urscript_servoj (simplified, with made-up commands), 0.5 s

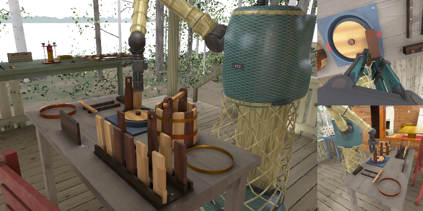R joints 150 45 12 127 -69 -51 79, 562 -344 939, -2 -2 -100, -54 -84 3, 19. Torso joints 623. Base. Camera 1326 687 1271, -63 -71 -32, -75 66 1
servoj([2.6165, 0.7877, 0.2164, 2.2223, -1.2071, -0.8913, 1.3852])
rq_move(211)
set_torso([0.623])
set_base([0.000, 0.000, 0.0000])

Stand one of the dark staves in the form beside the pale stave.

servoj([2.6398, 0.7893, 0.2161, 2.2225, -1.1876, -0.9077, 1.3717])
rq_move(177)
set_base([0.000, 0.000, 0.0003])
